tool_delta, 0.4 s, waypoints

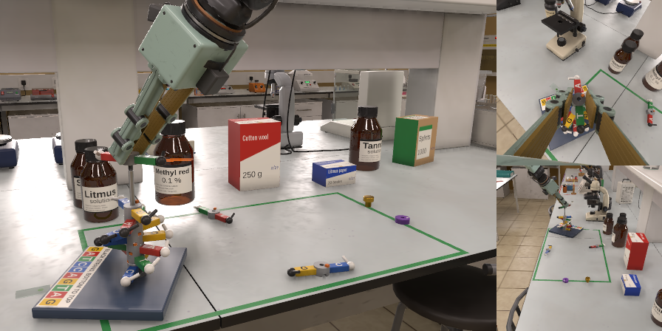R -188 147 715, -57 76 33, 50 0 87, 29. Base. Camera 1296, 0 24 97, 100 -1 0

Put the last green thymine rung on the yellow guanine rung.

R490500511500500500472 B500500500
